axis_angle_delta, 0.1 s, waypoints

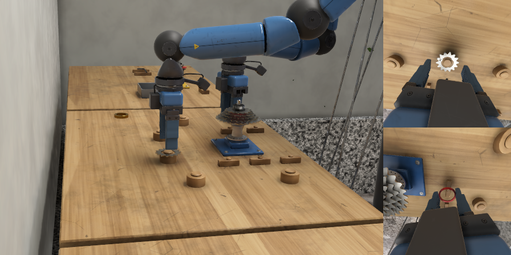R 395 -118 56, 1 0 -100, 26 -97 0, 41. L 616 93 58, 0 0 -100, -1 -100 0, 78. Base. Camera 836 1271 430, -22 -94 -27, -97 22 3

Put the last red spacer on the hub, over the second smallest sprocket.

right position: 1.0 6.3 7.9; rotation: 0.05 1.00 0.07 0.6; gripper: 2.8
left position: 0.0 0.0 0.0
base: 0.0 0.0 0.0
